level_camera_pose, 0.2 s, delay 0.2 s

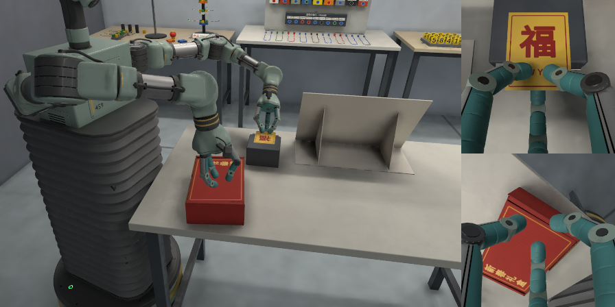R -24 510 752, 17 98 -1, -98 17 3, 30, tips 0 -23 147, 20 11 146, -20 12 146. L 144 606 1220, -11 69 -72, -91 -36 -20, 16, tips 0 15 147, 15 -7 147, -14 -8 147. Base. Camera 1469, 1 50 86, 100 -1 0
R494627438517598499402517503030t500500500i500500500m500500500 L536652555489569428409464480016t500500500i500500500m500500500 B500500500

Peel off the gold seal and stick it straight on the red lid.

R494627438517599499402517503031 L536652555489569429409464480000t500491500i494502499m507504500
